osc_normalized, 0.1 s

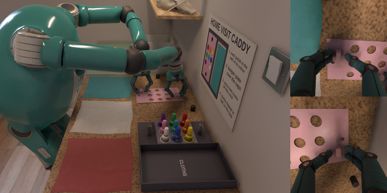R 606 67 805, 16 7 -98, 98 6 17, 29, tips 0 -24 146, 12 23 147, -12 23 147. L 424 114 804, 1 0 -100, 100 8 1, 30, tips 0 24 145, 12 -23 147, -12 -23 147. Base. Camera 360 -953 1411, 7 85 -52, 100 -6 3

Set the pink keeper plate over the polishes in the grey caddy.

[0.000, 0.000, 0.000, 0.000, 0.000, 0.000, 0.56, 0.000, 0.016, 0.004, 0.000, -0.017, 0.000, 0.000, -0.017, 0.000, 0.000, 0.000, 0.000, 0.000, 0.000, 0.000, 0.56, 0.000, -0.016, 0.000, 0.000, 0.019, -0.002, 0.000, 0.016, 0.000, 0.000, 0.000, 0.000]
